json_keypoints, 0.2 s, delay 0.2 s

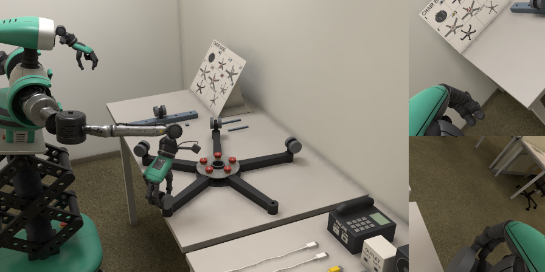R 403 -671 77, 1 0 -100, -83 -56 -1, 45, tips 17 17 125, 24 77 126, 7 77 125, -10 43 56, -22 42 51. L 354 462 183, 0 1 -100, -97 25 0, 38, tips 15 -20 124, 24 -74 126, 6 -73 126, -10 -40 66, -22 -39 60. Base. Camera 95 -1895 954, 31 83 -46, 93 -37 -3
{"right": {"points": [401.9, -671.7, 197.5, 429.6, -653.3, 77.7, 375.9, -689.4, 77.3], "thumb": [17.2, 17.3, 124.6], "index": [24.1, 77.3, 125.5], "middle": [6.5, 76.7, 125.3], "ring": [-10.4, 42.8, 56.3], "little": [-21.8, 41.6, 51.3]}, "left": {"points": [352.9, 461.2, 303.3, 325.3, 469.4, 183.2, 381.7, 454.8, 183.4], "thumb": [15.3, -20.1, 124.4], "index": [23.9, -73.7, 125.8], "middle": [5.8, -73.1, 125.7], "ring": [-10.0, -39.9, 65.7], "little": [-21.5, -38.8, 60.0]}, "base": [0.0, 0.0, 0.000]}

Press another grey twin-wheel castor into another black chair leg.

{"right": {"points": [401.2, -672.4, 201.5, 439.6, -646.7, 81.9, 365.0, -697.0, 81.1], "thumb": [15.2, 4.7, 124.4], "index": [24.1, 90.0, 125.6], "middle": [6.6, 90.0, 125.4], "ring": [-9.9, 40.2, 61.5], "little": [-20.8, 38.9, 55.4]}, "left": {"points": [353.2, 461.3, 303.0, 325.6, 469.5, 182.9, 381.8, 454.9, 183.0], "thumb": [15.9, -19.5, 124.4], "index": [23.9, -73.3, 125.8], "ring": [-10.1, -40.0, 65.7], "little": [-21.2, -38.7, 60.0]}}
